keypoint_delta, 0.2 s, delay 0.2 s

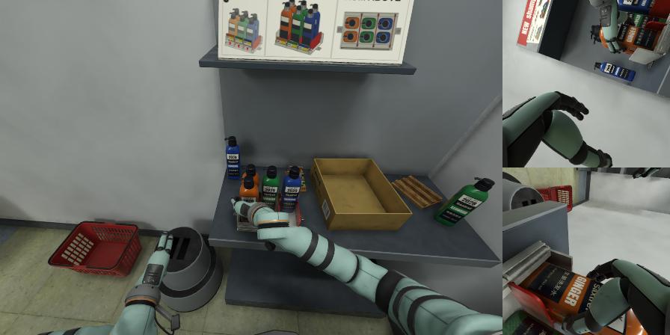R -1 519 402, 21 58 79, -97 1 25, 56, tips 13 4 104, 18 73 105, 4 74 106. L -228 520 240, -29 66 69, -22 66 -72, 65, tips 12 0 104, 18 -78 105, 3 -78 105. Base. Head -11 38. Camera 1438, 1 67 75, 100 -1 0

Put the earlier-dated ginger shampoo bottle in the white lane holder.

R500500500481500505518499495t500510500i499494500m500497500 L500500500499503497501497504t500500500i500500500m500500500 B500500500
